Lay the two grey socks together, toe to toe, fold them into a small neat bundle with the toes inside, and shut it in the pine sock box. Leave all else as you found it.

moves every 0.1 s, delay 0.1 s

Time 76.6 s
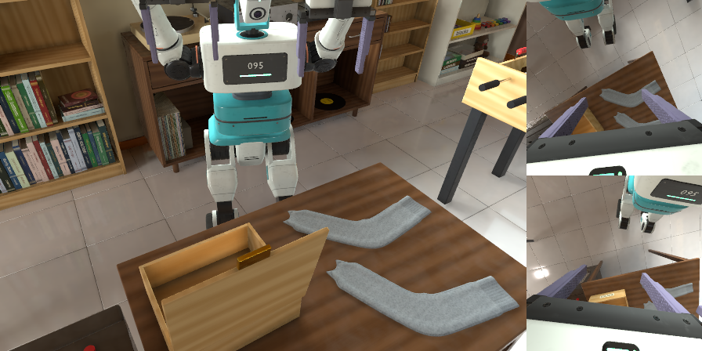C538 R455581468500600500599500515128e414545523 L539585461500600500599500515128e561554523

hold
B504500503
B515500511
B529501522
B542501532
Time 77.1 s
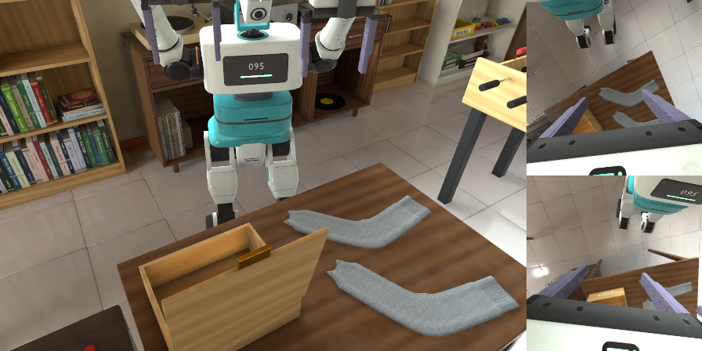C538 R458580464500600499598500517128e415545519 L542585458500600499598500517128e562553522

L502502498 B551502539
R501500499 B557502544
L501500500 B559502546
B557502544
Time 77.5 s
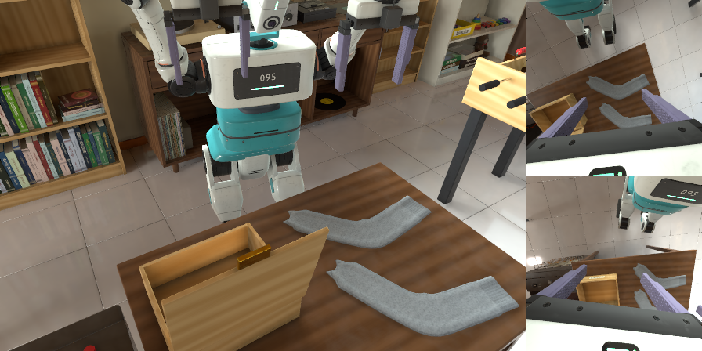C538 R480581434500600500595500531128e430545482 L564585441500600500595500531128e575553506

B550502539
R500500501 B541502532
B529501523
B516500512
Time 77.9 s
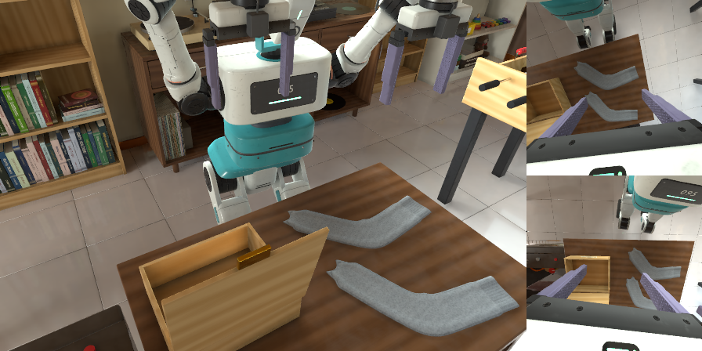C538 R497581416500600500592500540128e442545461 L580586431500600500592500540128e584554498

R498499502 L498499501
hold
hold
hold
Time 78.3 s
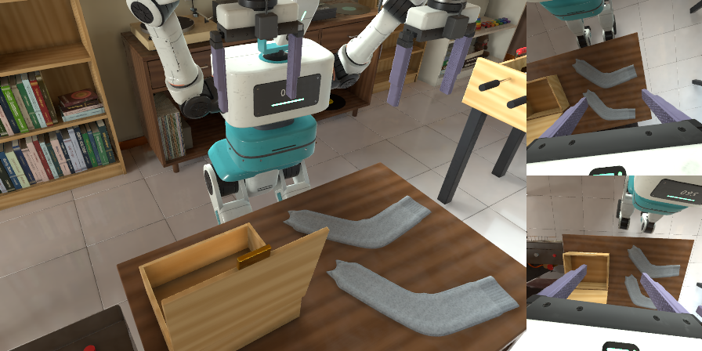C538 R498581415500600500591500541128e444545457 L581585430500600500591500541128e586554496

hold
hold
hold
R506510497500504500493e499503494 L506510493498500499493
R512522494500509500480e498506488 L513520485496501499480
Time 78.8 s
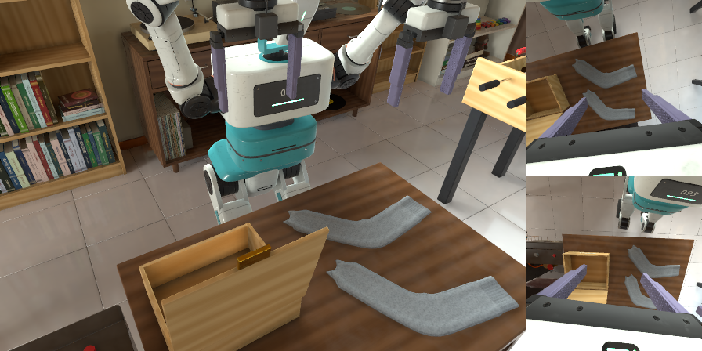C538 R499581414500600500592500540128e444545455 L582586430500600499591500541128e587554496

R518532490500512499500e498510481 L519529478494501499500
R521537488500515499466e499514475 L523535474492501498466e526510504
R523540488500517499500e502517471 L524538472491501497500e528513503
R524542487500517499487e504519472 L525539471491501497487e527515501
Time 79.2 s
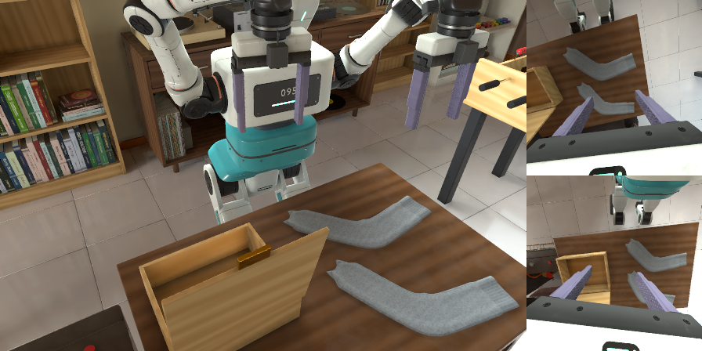C538 R507596410500600500598500521094e445551445 L591600420503599490592501540094e597558497

R524543487500517499500e509515479 L525539471491502497500e527519499
R524542487500517499487e513511485 L525539471490502498487e526522498
R524542488499517499500e513514483 L525539472490501498500e522520498
R524542487499517499486 L525538472491501497486
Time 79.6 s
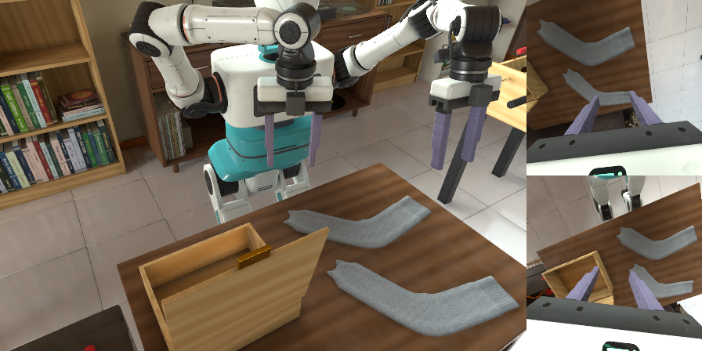C538 R518615405501600500600499494068e451557436 L602617407507597476593503537068e607567496

R524542487500517498500 L525538471491501497500
R524542487500518498491e517518483 L526539471491501498492
R524542487499518499500e518519483 L526539471490501497500e517526494
R524542487499517499500e522517487 L525539471490501497500
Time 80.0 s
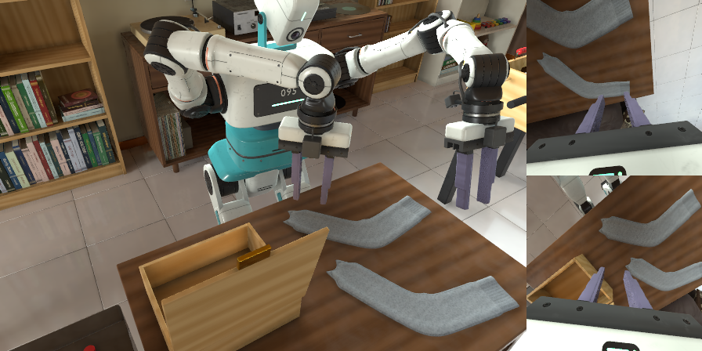C538 R528634399502600499595497468045e459565429 L614634395510593464593504536046e614577494

R524542487500517499500e522520488 L526538471491501497500
R523542487500516498500e521525486 L526537471491501497500
R522540488499513499500e521524489 L523537473493501498500
R521536489499509499500e522522492 L522534476495501499500
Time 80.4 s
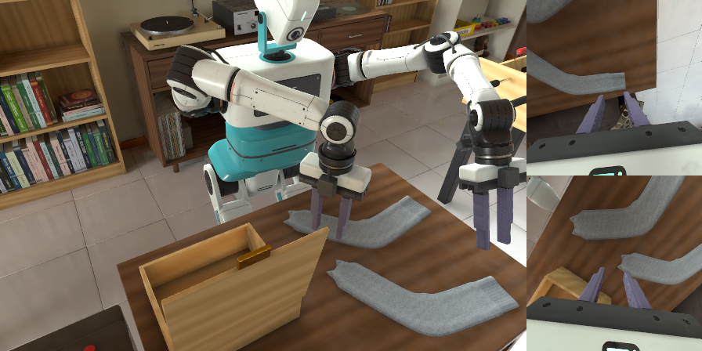C538 R538650394503600499585497447045e467572425 L623649384513587453594504534046e617585490

R517528491e518517495 L518526481
R511520493 L512519487498500499500
R506510497 L506509493
hold
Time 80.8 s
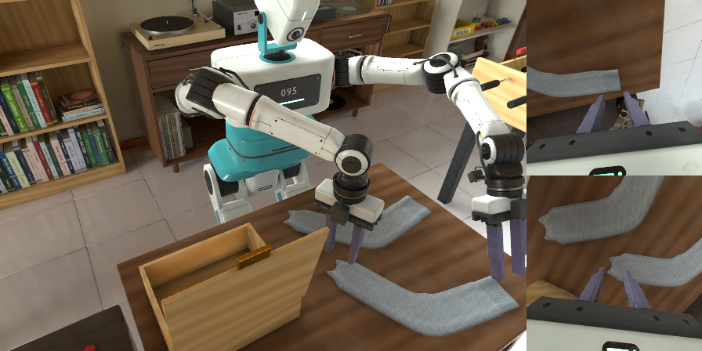C538 R545664390503600498580496441045e476581422 L631662375514585449595504532046e616596484

hold
hold
hold
hold
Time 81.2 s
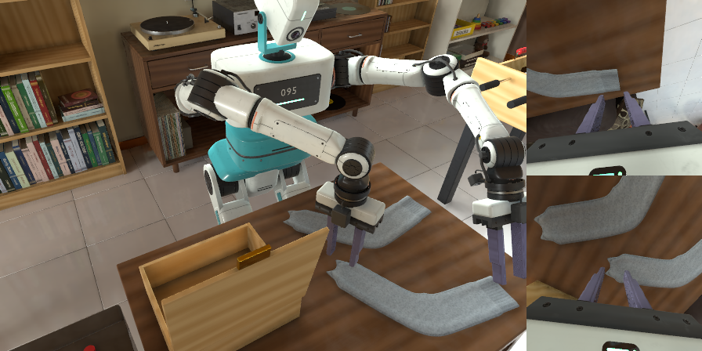C538 R546664390504600497580496441045e476581422 L632662375514585448595504532046e616596484

R500508499 L501508499
R501517499e500511495 L501517499
R501523499500499500500e500517492 L502523498500501500500
R501523498e501516493 L503522498
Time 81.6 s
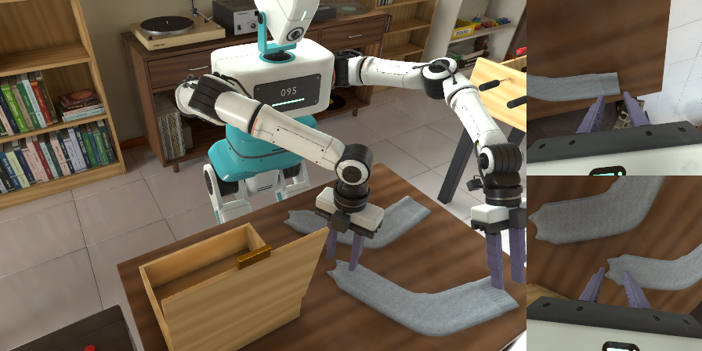C538 R546670390504600497581496441045e476585421 L632669375514585448595504532046e616599483

R501518499 L502518499
R501512499500500500485 L501512500500500500484
R502507499 L499507500
R503502498500500500472 L497502499500500500471
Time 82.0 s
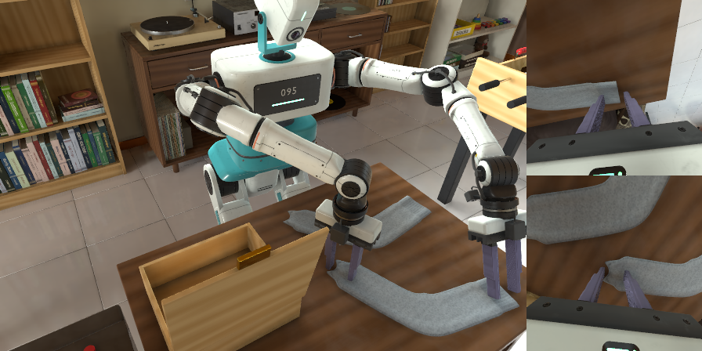C538 R547676389504600497581495441035e477589419 L633674374513584448595504532046e616602482

R504502498 L495501498
R504503497500500500492 L495501498501500500490
R505502496500500500492 L494501498500500500492
R505502496500500501495 L492501497500500500492
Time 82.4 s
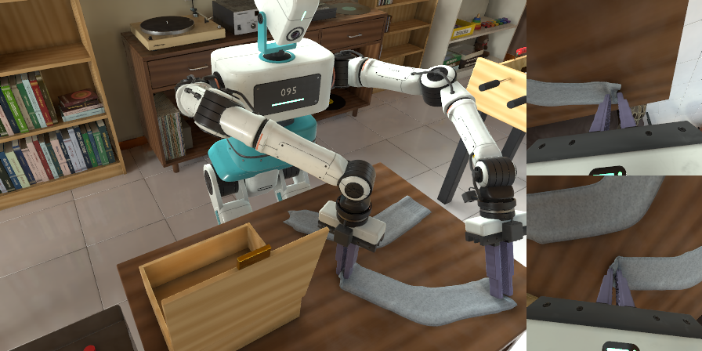C538 R548675388504600497581495441007e479590420 L631674374513585449595504532017e615602482

R506503496 L494501498500500500492
R504503497 L495501498
R502503498 L498502499500500500495
hold
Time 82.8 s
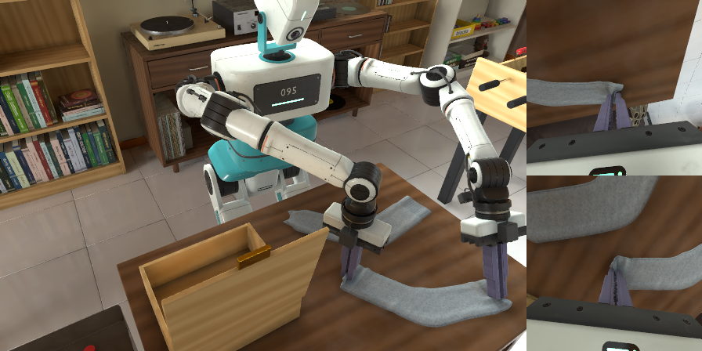C538 R550675387503600497581496441003e482592420 L628674373514584448595504532004e614602481

hold
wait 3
R499492502 L500491502
R498481505 L499481505
R498473507 L498472507
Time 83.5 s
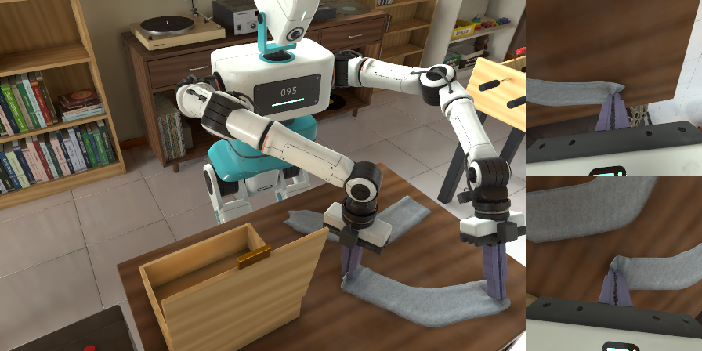C538 R550674387503600497581496441003e482591420 L628673373513585448595504532004e614601482

R498472507 L497472507
R498483504 L499483504
R499495501501500500500 L500495501
L500500499
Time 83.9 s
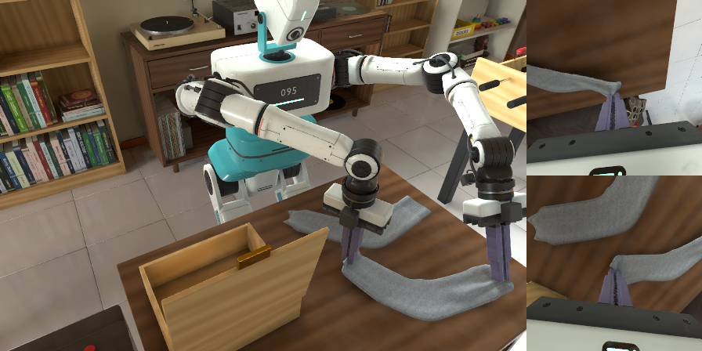C538 R549664390503600497581496441003e479585422 L627662376513584448595504532004e616595485

hold
hold
hold
hold
R494496506500498500500 L495497510500498500500
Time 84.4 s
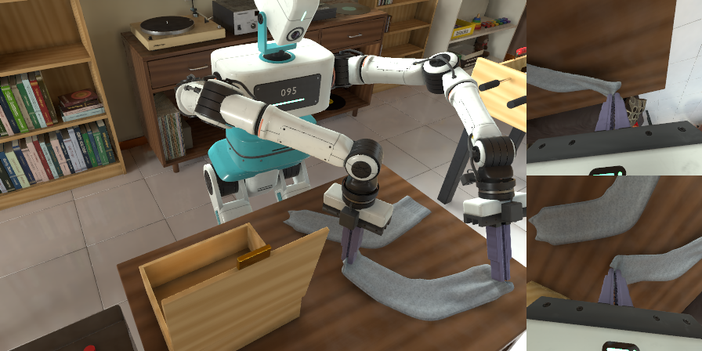C538 R549664389503600498581496441003e479585422 L627662376513585448595504532004e616595485

R488492511500496500500 L491493521500496500500
R484488515500495500500 L488489529500495500500e513483522
R483487517500494500500 L486490532501494500500
R481487518500494500500e477482504 L486490533501493500500
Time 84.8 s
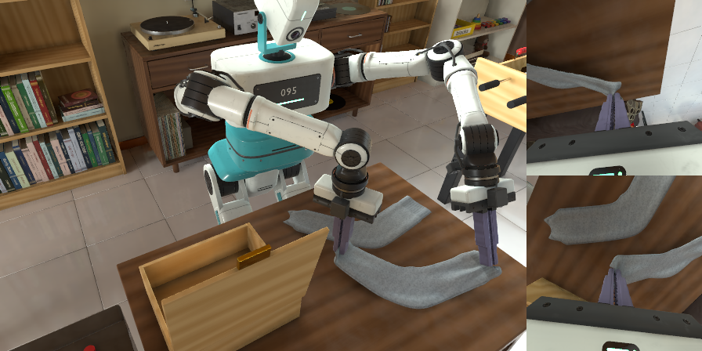C538 R544660395504600497584495447003e473581421 L622659385517584449593504537004e619589491

R480488519501494500500 L485490534501493501500e509486522
R481489520501494501500 L485489534501494501500e511493522
R483491520501494501500 L486490534501494500500
R483494522501494500500 L486491534501493500500
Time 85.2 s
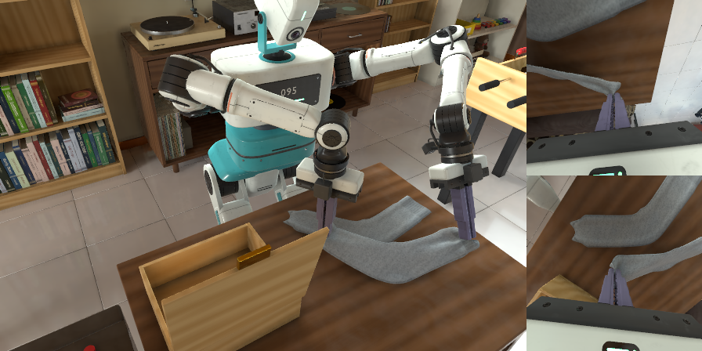C538 R535655403504600498589495455003e462574423 L616655400521584451589505546004e624583502

R484498523500494500500 L485492534501493500500
R487504524500494501500 L487496535501493500500
R491510524501494501500 L489501536501493500500
R494515523501495500500 L490508535501494500500
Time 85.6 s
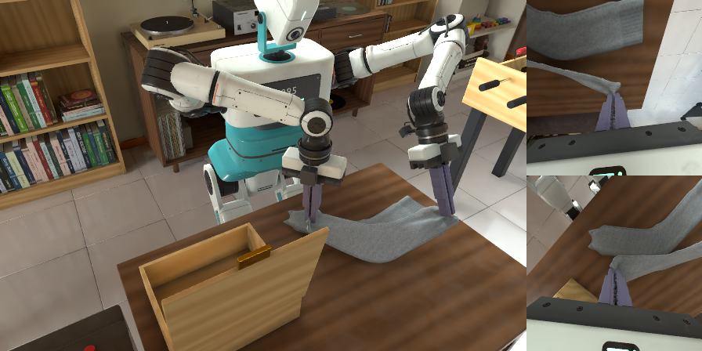C538 R529656414504600498593496464003e453571424 L608652417527584454583504556004e626578512

R496518522500496500500e499499501 L492515534501495500500
R497519521500497500500e502498501 L494521531e511513512
R497519521 L496524529
R497521520 L497527527
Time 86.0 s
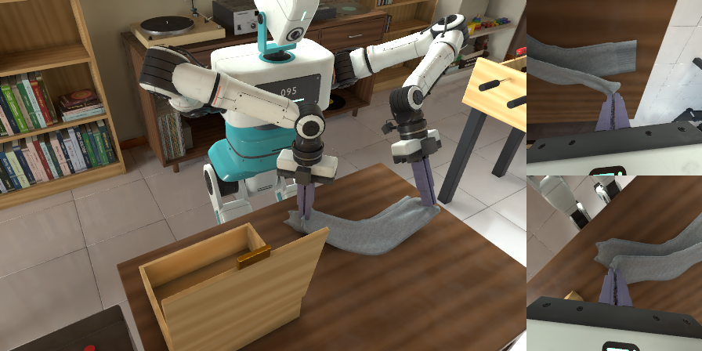C538 R527664424504600498595496468003e454571424 L605660431529585455580504560004e630582518

R497521519 L496527526e512522509
R498517516 L497523521e511522507
R498513513500500500540 L499518516500499500540
R495507508500500500540 L502509511500499500540
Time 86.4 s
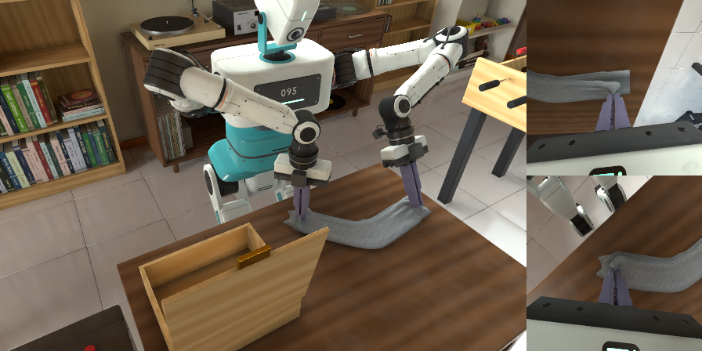C538 R526672431504600498595495468003e456571424 L604670440529584455580504560004e634590521

R492501505501500500540 L506502508500500500540e505509511
R491498503501500500540 L508499506500500500540e506511513
R491499503500500500526 L508499506501500500536e505510511
R494500502
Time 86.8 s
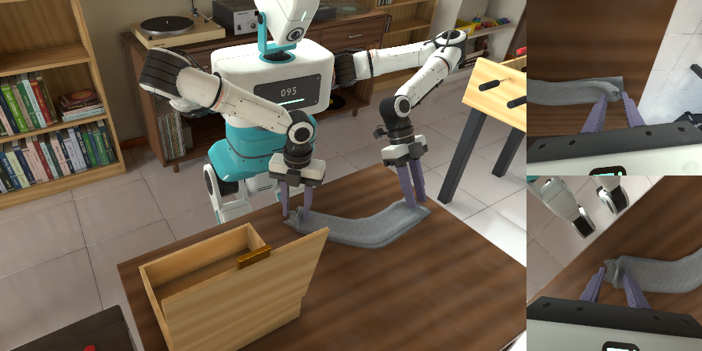C538 R522672433504600499595496468050e453571424 L607671444529585456580504560044e636594527

hold
hold
hold
hold
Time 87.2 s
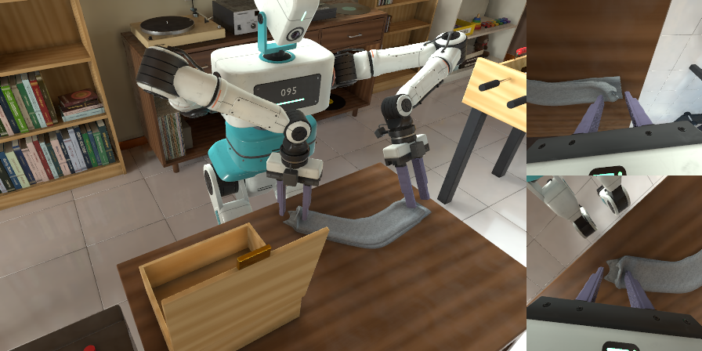C538 R521672433504600499595496468050e452571424 L607671444529585456580504560050e637594527

hold
R500487500 L496490499
R500473500 L490479499
R498463500500499500500e487487510 L480475498502504500500
R496459498500498500500e485487512 L471477496505508500500
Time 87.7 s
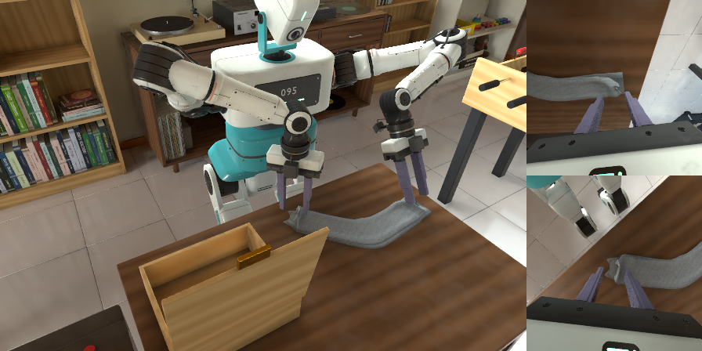C538 R521662433504600498595495469050e448567427 L602663443528585456581503558050e635590525

R491458494499494500500 L465482495508512500500
R484461491497490501507 L461486495509514500500
R476468487497488501500 L460489495509515500500
R469476484497487501520 L460493495509515500500e480483472
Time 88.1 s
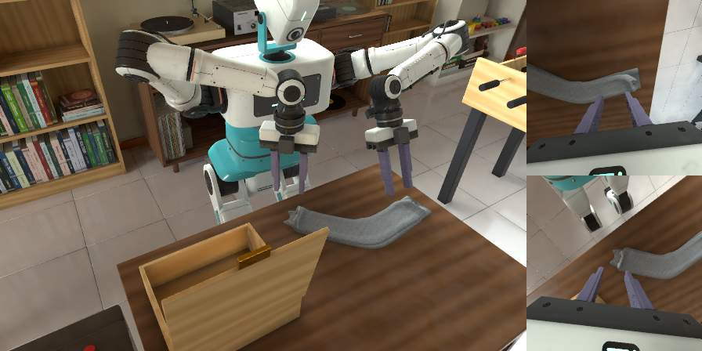C538 R514645429504600496598495482050e437565431 L586657441520590462591497541050e629582514

R463486481497487501500 L459495495509515499500
R461493480497488502532e462512507 L459496495509515499503
R460497479497488502500e464515508 L459498495510515500500
R461499479497487501512e463519508 L459499495510515500500
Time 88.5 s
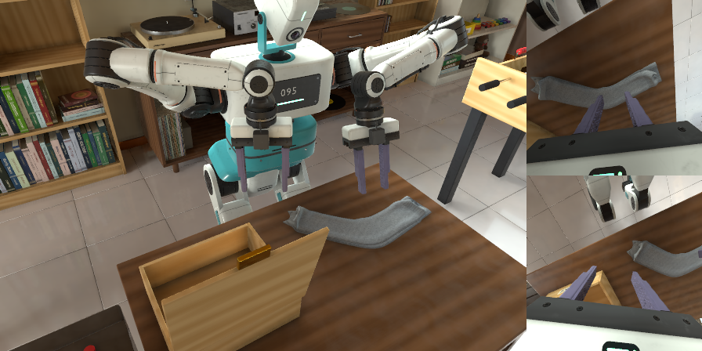C538 R498641420505600492600495501083e420571433 L568655438514595472598491518053e618577500

R460501479497488501500 L459500496509515500500
R460500479496488502513 L459502496509515500500
R460500480496488502500 L460503496509515500500
R460500480497488502513 L460504496509515500500
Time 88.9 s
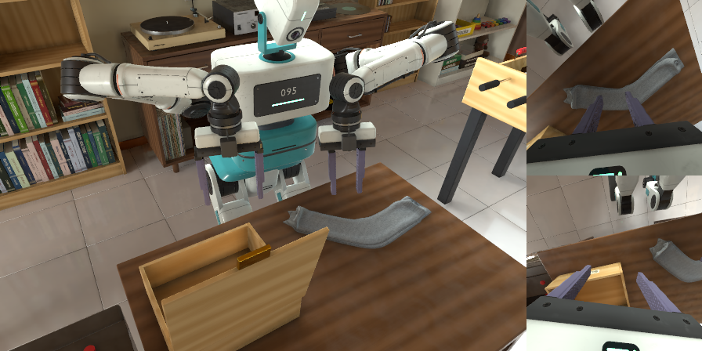C538 R482641411506599488598497518108e407579436 L552655436510598483599490497053e610576489

R460500479497487501500e474524514 L460506496509515500500
R462500479497488501507 L461508495509514500500
R468500483497490501500 L462510495507511500500
R477500488498493502500 L464513495505509500500e467509481
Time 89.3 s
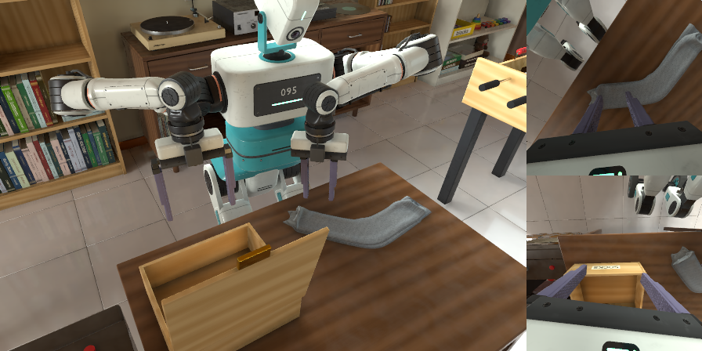C538 R465641402508599486593498536128e395591442 L534658434507600495596492474053e596580477

R488500493 L471514496
R496500498499499501500 L480513497
R500500500 L490508498
hold
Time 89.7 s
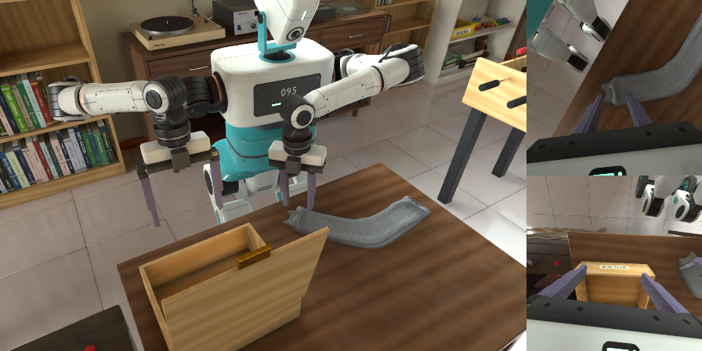C538 R461641400507598484591500541128e392596444 L523664432507600498594492468053e583584469

hold
hold
L500508500
L500516500
